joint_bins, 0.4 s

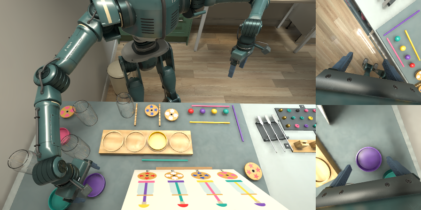R joints 67 55 -67 49 87 -79 -57, 546 -507 63, 11 13 -98, 74 -67 -1, 103. L joints 93 71 -93 126 -99 85 -110, 393 292 164, 17 5 -98, 26 -97 0, 88. Torso joints 416. Base. Camera 718 -321 726, -47 26 -84, 45 89 2

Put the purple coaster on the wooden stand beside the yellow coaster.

126 127 128 126 128 130 127 239 128 128 128 128 128 128 128 203 128 128 128 128
